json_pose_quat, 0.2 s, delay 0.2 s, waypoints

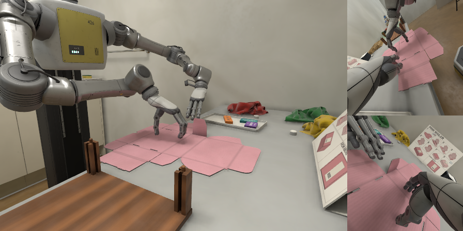R 595 -7 795, 1 0 -100, 97 26 1, 78, tips 11 4 134, 24 98 136, 6 99 135, -11 99 131. L 579 250 795, 2 -3 -100, -25 97 -4, 40, tips 30 -104 101, 29 -155 104, 4 -166 110, -19 -156 105. Base. Camera 980 -608 1037, -50 83 -24, 85 52 1
{"right": {"position": [0.595, -0.007, 0.795], "rotation": [0.006, 0.608, 0.794, 0.002], "gripper": 0.078, "thumb": [0.011, 0.004, 0.134], "index": [0.024, 0.098, 0.136], "middle": [0.006, 0.099, 0.135], "ring": [-0.011, 0.099, 0.131]}, "left": {"position": [0.579, 0.250, 0.795], "rotation": [0.006, -0.127, 0.992, -0.017], "gripper": 0.040, "thumb": [0.030, -0.104, 0.101], "index": [0.029, -0.155, 0.104], "middle": [0.004, -0.166, 0.110], "ring": [-0.019, -0.156, 0.105]}, "base": [0.000, 0.000, 0.000]}

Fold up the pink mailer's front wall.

{"right": {"position": [0.634, 0.007, 0.767], "rotation": [0.009, 0.605, 0.796, 0.006], "gripper": 0.081, "thumb": [0.011, 0.002, 0.134], "index": [0.024, 0.100, 0.136], "middle": [0.006, 0.100, 0.136], "ring": [-0.011, 0.101, 0.131]}, "left": {"position": [0.413, 0.196, 0.765], "rotation": [0.024, -0.266, 0.960, -0.079], "middle": [0.005, -0.167, 0.109], "ring": [-0.019, -0.157, 0.105]}}
